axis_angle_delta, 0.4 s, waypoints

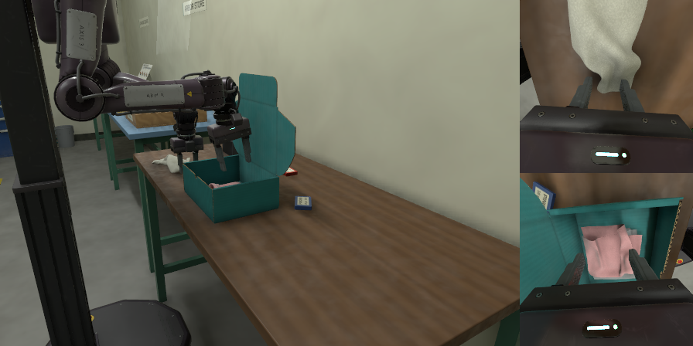R 388 -215 141, 17 0 -99, -99 -1 -17, 70. L 348 124 27, 0 0 -100, 100 1 0, 44. Base. Camera -15 -1102 446, 45 83 -33, 88 -48 0

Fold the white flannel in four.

right position: 0.0 0.0 0.0
left position: 0.4 3.3 8.5; rotation: -0.06 -1.00 0.00 1.8
base: 0.0 0.0 0.0
